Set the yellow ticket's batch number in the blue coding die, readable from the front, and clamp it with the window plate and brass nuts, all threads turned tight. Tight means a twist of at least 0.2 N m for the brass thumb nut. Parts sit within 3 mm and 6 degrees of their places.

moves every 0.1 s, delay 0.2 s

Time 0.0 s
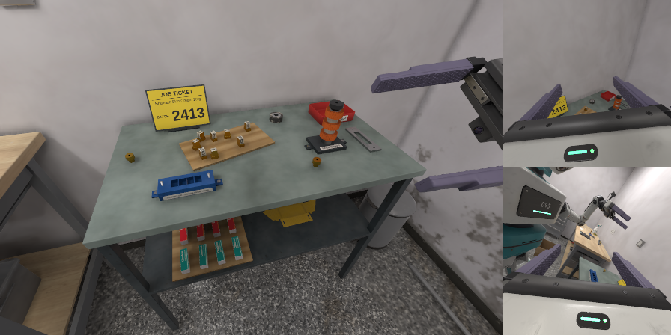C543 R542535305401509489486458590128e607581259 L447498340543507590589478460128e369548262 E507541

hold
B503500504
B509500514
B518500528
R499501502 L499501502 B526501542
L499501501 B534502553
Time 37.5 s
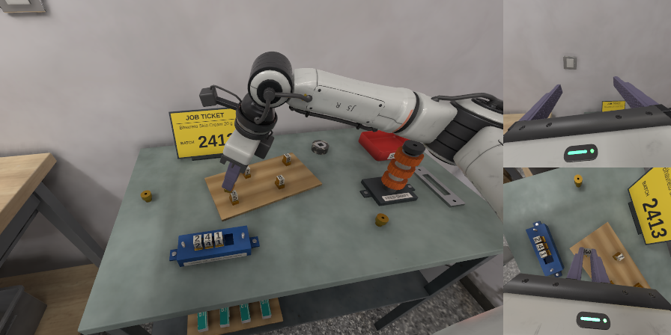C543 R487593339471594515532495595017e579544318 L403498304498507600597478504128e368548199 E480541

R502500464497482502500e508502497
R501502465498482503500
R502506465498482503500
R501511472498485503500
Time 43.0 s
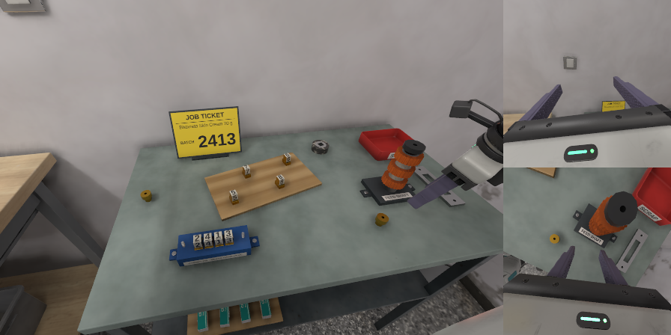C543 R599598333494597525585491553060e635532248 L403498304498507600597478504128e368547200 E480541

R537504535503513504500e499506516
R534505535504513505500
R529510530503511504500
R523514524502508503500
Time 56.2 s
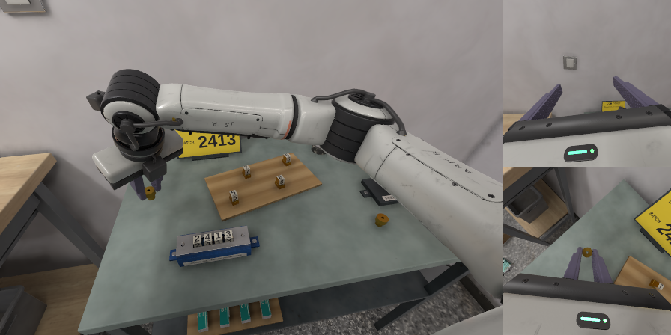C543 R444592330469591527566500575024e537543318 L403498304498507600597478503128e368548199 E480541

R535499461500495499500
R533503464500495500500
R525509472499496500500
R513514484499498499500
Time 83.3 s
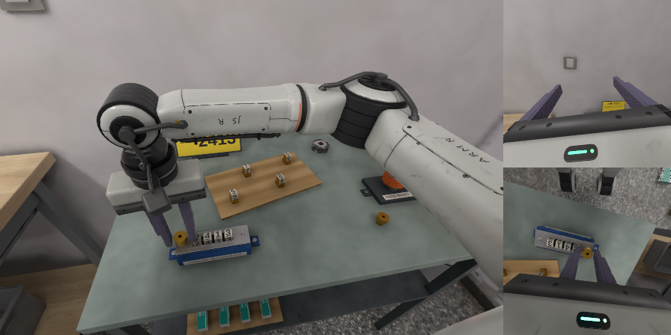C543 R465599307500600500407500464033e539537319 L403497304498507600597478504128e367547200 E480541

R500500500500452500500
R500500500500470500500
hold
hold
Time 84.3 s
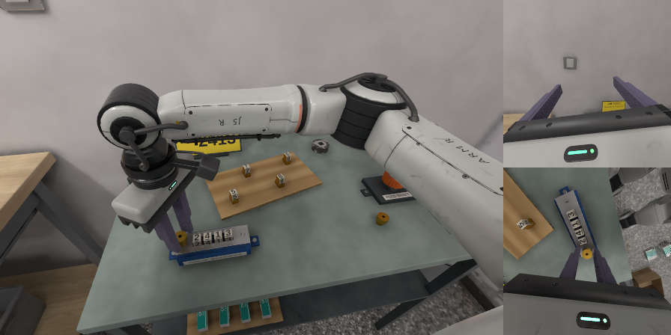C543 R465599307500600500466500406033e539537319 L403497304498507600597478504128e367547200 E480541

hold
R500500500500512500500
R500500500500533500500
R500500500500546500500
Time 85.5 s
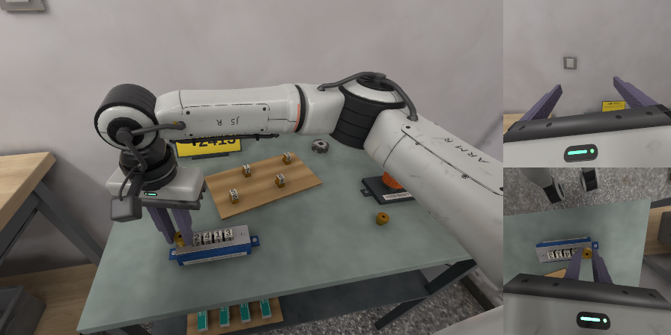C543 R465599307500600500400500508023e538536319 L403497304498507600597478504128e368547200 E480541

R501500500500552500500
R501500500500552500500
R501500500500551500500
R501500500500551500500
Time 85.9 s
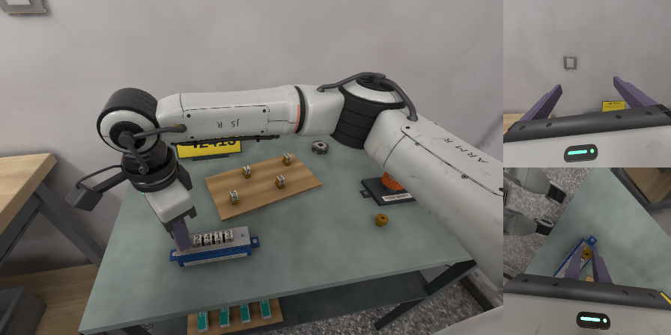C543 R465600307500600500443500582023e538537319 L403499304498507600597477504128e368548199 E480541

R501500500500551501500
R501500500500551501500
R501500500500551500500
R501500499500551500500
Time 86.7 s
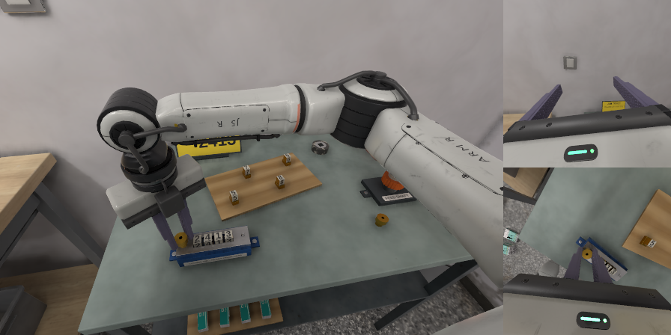C543 R465600307500600500582500557023e538536319 L403499304498507600597478504128e368547199 E480541

R501500499500551501500
R500500499500551501500
R500500499500551501500e501497500
R500500499499551501500
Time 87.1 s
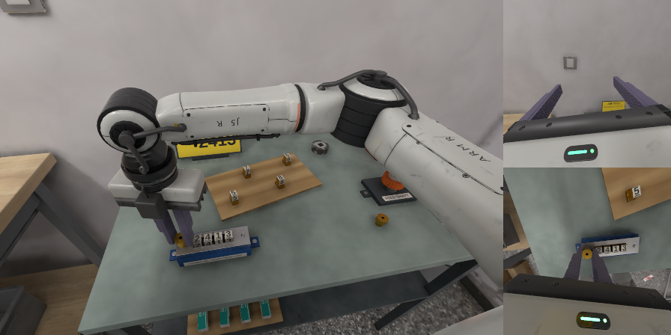C543 R465600307500600500598500482023e539536319 L403499304498507600597478504128e368547199 E480541

R500500499499551501500
R500500499500540500500
R500500499500519500500
hold
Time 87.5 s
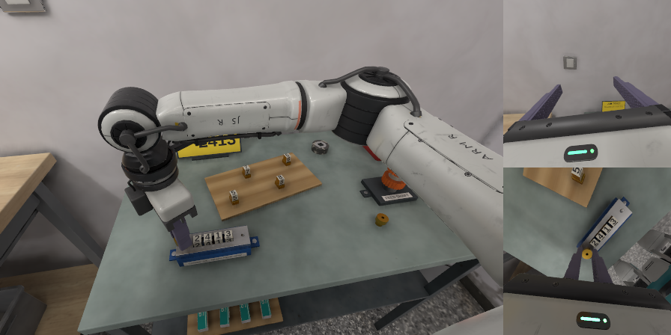C543 R465600307500600500557500418023e539535319 L403498304498507600597478504128e368547199 E480541

hold
R500500499500500500510
hold
hold
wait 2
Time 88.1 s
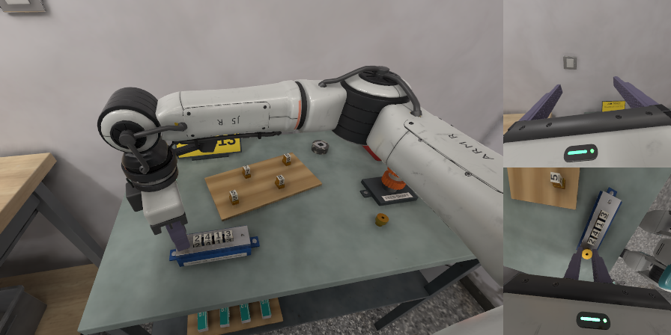C543 R465600307500600500542500409023e539534319 L403498304498507600597478504128e368547199 E480541

hold
R500500501500496500500
R500500501500478500500
R500499500500459500500
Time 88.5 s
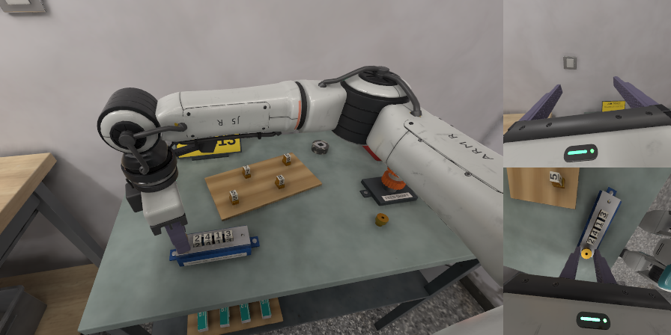C543 R465600307500600500542500409033e539535319 L403498304498507600597478504128e368547200 E480541

R500500500500450500500
R500500500500449500500
R500500500500449500500
R500500500500449500500
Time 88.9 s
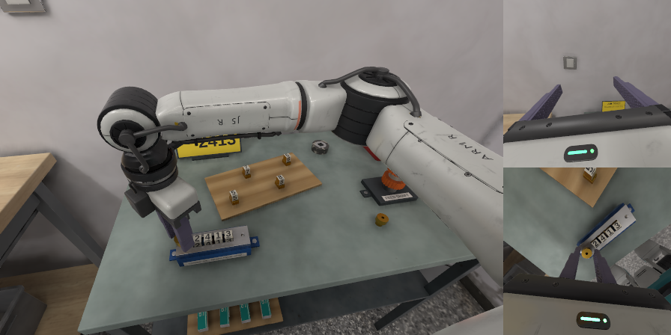C543 R465600307500600500576500435033e539535319 L403498304498507600597478504128e368547200 E480541

R500500500500449500500
R500500500500449500500
R500500500500448500500
R500500500500448500500
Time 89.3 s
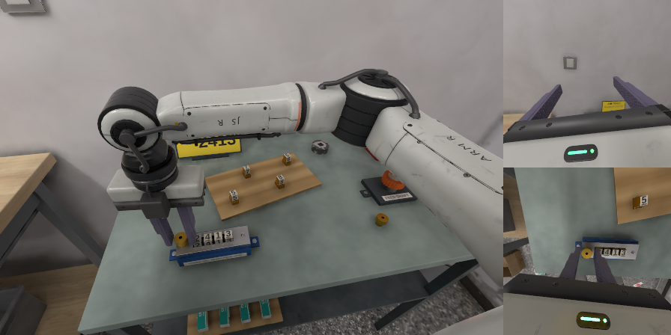C543 R465600307500600500599500517033e539536319 L403498304498507600597478504128e368547200 E480541

R499500500500449500500
R499500500500449500500
R500500500500449500500
R500500500500449500500
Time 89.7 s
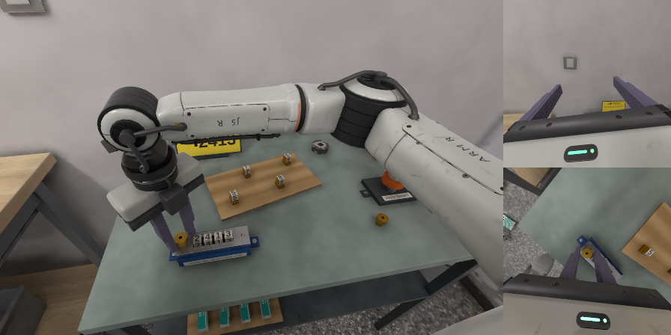C543 R465600307500600500557500582033e538536319 L403498304498507600597478504128e368547200 E480541

R500500500500449500500
R500500500500449500500
R500500500500448500500
R500500500500448500500
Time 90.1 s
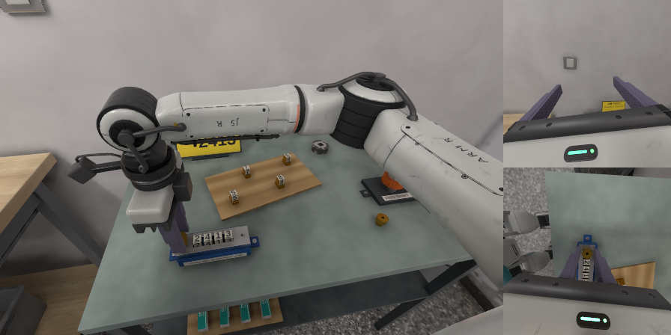C543 R465600307500600500483500599033e538536319 L403498304498507600597478504128e368547200 E480541

R501500500500449500500
R501500500500449500500
R500500500500449500500
R500500500500449500500
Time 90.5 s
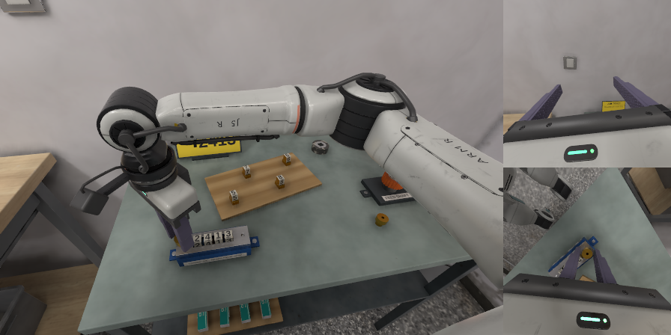C543 R465600307500600500418500557033e538537319 L403498304498507600597478504128e368547200 E480541

R500500500500449500500
R500500500501449500500
R500500500501449500500
R500500500500449500500
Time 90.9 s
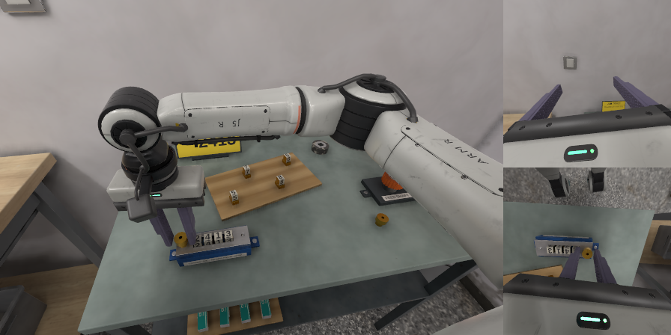C543 R465600307500600500402500483033e539537319 L403498304498507600597478504128e368547200 E480541

R500500500500449499500
R500500500500452499500
R500500500500470500500
hold
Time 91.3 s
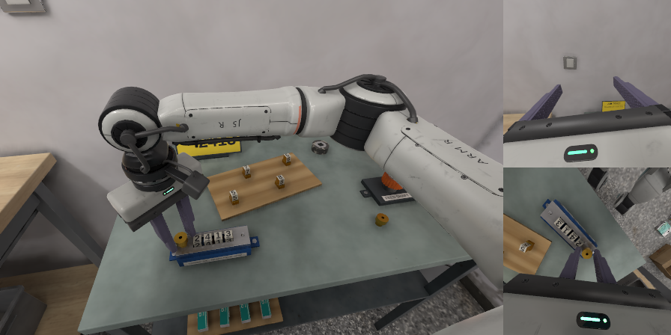C543 R465600307500600500442500418033e539537319 L403498304498507600597478504128e368547199 E480541

hold
R500500500500500500500
hold
R500500500500500500467
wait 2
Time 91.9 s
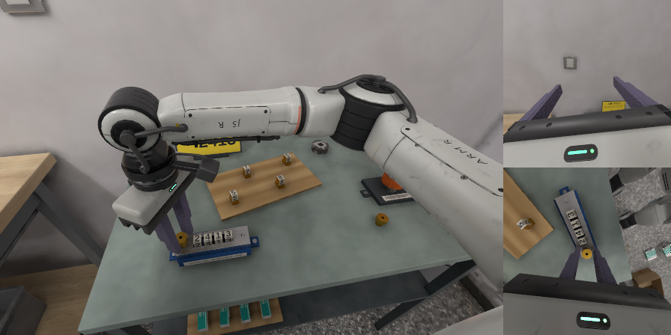C543 R465600307500600500466500406033e539537319 L403498304498507600597478504128e368547200 E480541

hold
R500500500500504500500
R500500500500522500500
R500500500500542500500
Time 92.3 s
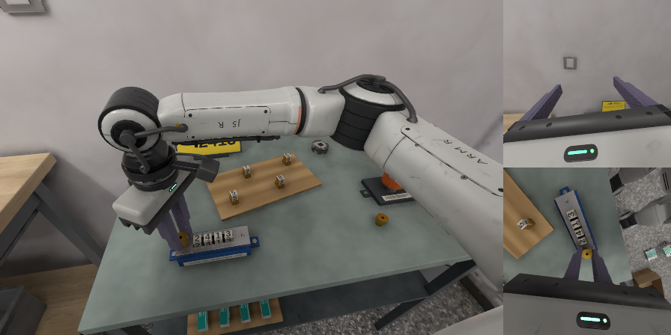C543 R465600307500600500466500406023e539537319 L403498304498507600597478504128e368547199 E480541

R500500500500551500500
R500500500500552500500
R500500500500552500500
R500500500500553500500
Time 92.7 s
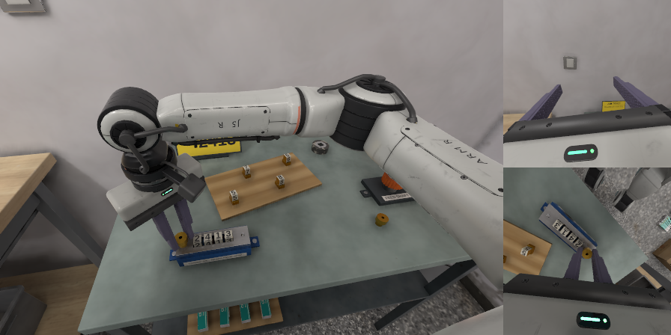C543 R465600307500600500423500436023e539537319 L403498304498507600597478504128e368547200 E480541

R500500500500553501500
R500500500500552501500
R501500500500552501500
R501500500500553501500
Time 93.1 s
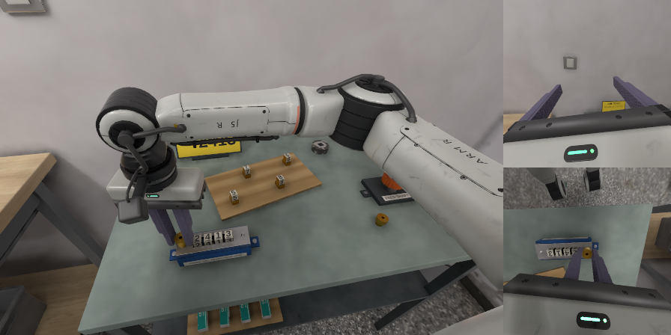C543 R465600307500600500401500511023e538537319 L403498304498507600597478504128e368547200 E480541

R501500500500553501500
R501500500500552500500
R501500500500552500500e501496500
R501500500500553501500
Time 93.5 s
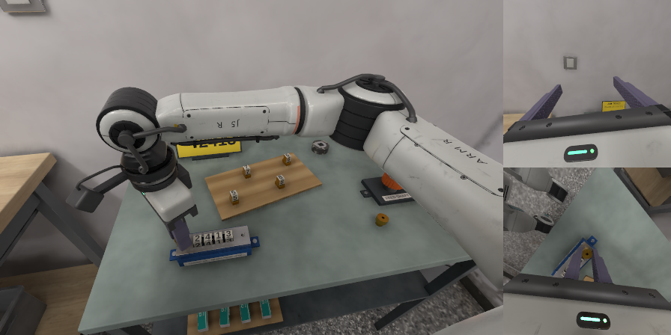C543 R465600307500600500439500579023e538537319 L403498304498507600597478504128e368547199 E480541

R501500500500553501500
R501500500500552500500
R501500500500552500500
R501500499499553500500
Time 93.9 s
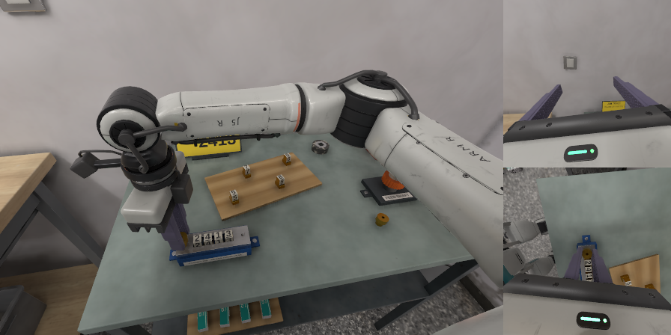C543 R465600307500600500515500599023e539536319 L403498304498507600597478504128e368547200 E480541

R501500499499553500500
R501500499500550500500
R501500499500542501500
R501500499500533501500
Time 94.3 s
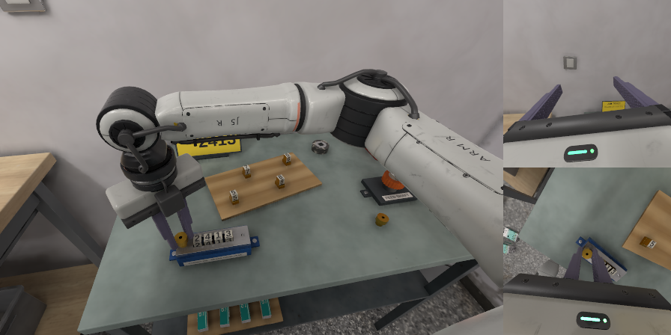C543 R465600307500600500582500558023e538536319 L403498304498507600597478504128e368547200 E480541

R501500499499528500500
R501500499499527500500
R501500499499526500500
R500500499500526500500
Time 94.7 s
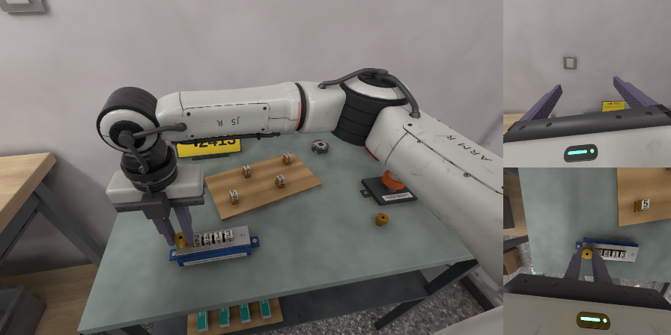C543 R465600307500600501600500507023e539535319 L403498304498507600597478504128e368547200 E480541

R500500499500528500500
R500500499499526500500
R500500500499517500500
hold
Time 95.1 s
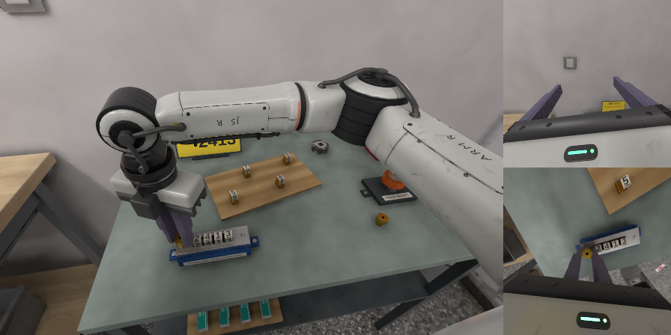C543 R465600307500600501596500474024e538535319 L403498304498507600597478504128e368547200 E480541

hold
R501500500501502500515
hold
R501500500500501500500
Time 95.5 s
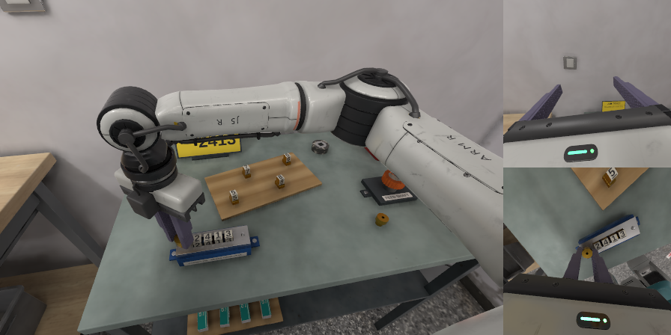C543 R465600307500600500590500456025e538535319 L403498304498507600597478504128e368547200 E480541

hold
hold
hold
hold
hold
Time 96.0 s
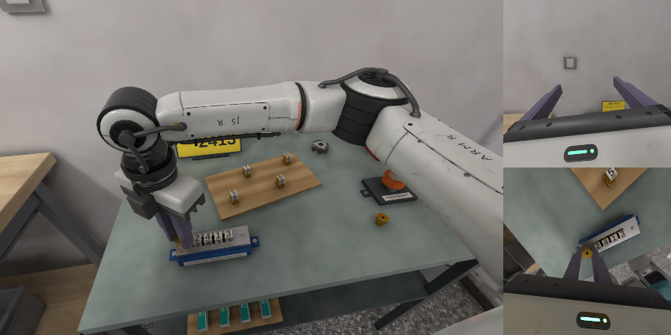C543 R465600307500600500589500455030e539535319 L403498304498507600597478504128e368547200 E480541

R499499500
R500494500
R503487501500498500500
R516482503502489501500
R530482505504480502500
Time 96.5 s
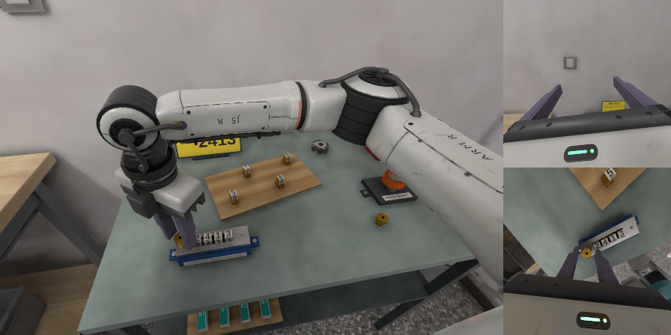C543 R465599307500600500589500455040e539535319 L403498304498507600597478504128e368547200 E480541

R541489507506473502500
R546495508507468501500
R548500508507467499500
R548502508507468498500
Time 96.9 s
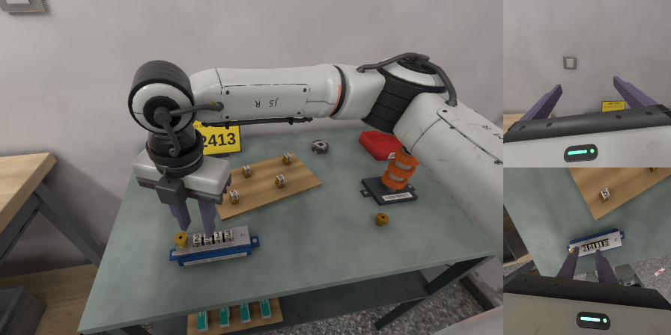C543 R474593308497600504597504475040e552531321 L403498304498507600597478503128e368547200 E480541

R548503508508468498500
R548503508508467498500
R548503508507467496500e555502481
R549503509506467494500e554502476
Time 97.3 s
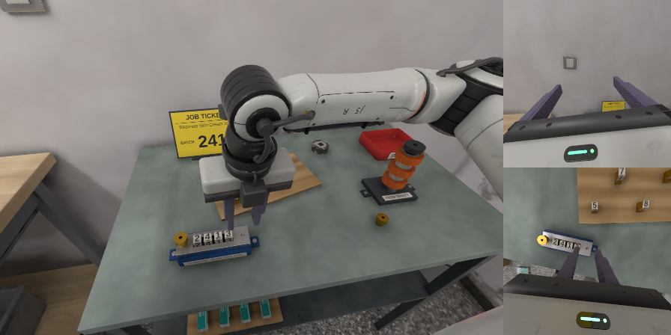C543 R495593312493599514597503525040e576532319 L403498304498507600597478503128e368547200 E480541

R549503509505467494500e553503470 Le500500502
R549503508503467493500
R549502508502467492500
R548502509501467492500
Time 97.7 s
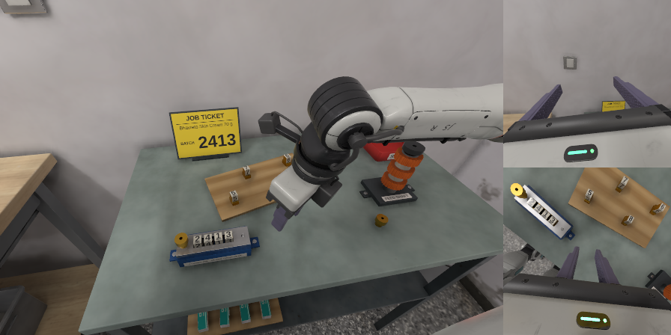C543 R520595316489597520568493573040e601534308 L403499304498507600597478504128e368548199 E480541

R549503508499467491500
R549503509497468491500
R548503509496467492500
R548503508496467492500
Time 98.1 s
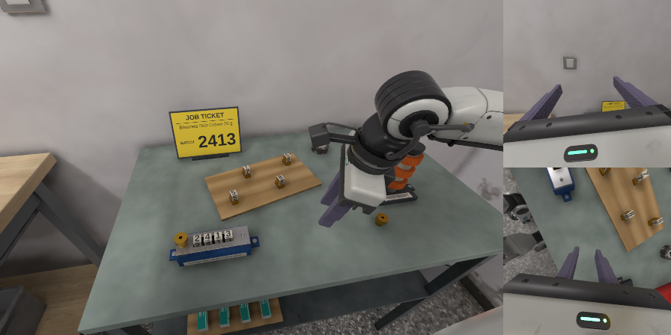C543 R539595319491598517529487595040e620536291 L403498304498507600597478503128e368548200 E480541

R548505508496467493500
R546508508495467494500
R540512507496472495500
R531514506497478497500
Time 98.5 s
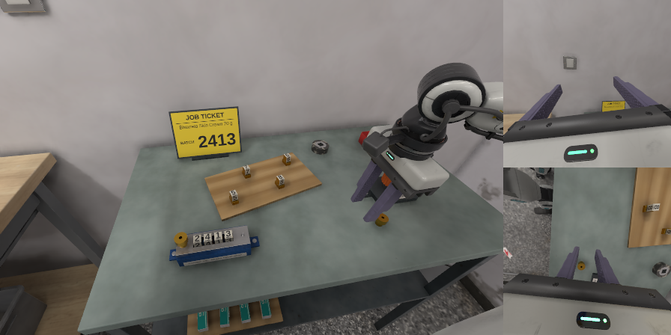C543 R563597323496600506472493596040e628538278 L403498304498507600597478503128e368548200 E480541

R519514503498487498500
R507512501499495499500
R501507500
hold
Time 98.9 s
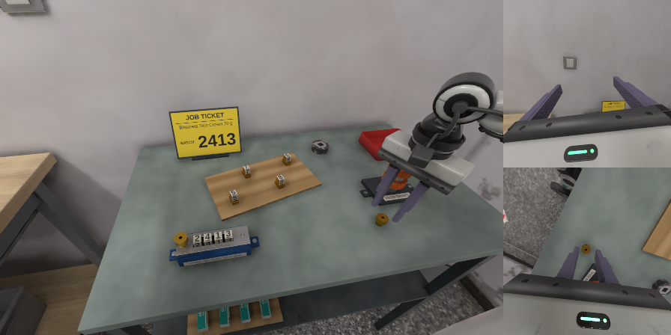C543 R576602326499600500444499583040e630538273 L403498304498507600597478504128e368548200 E480541

R500500500501500499500
hold
R500499500500500500500
hold
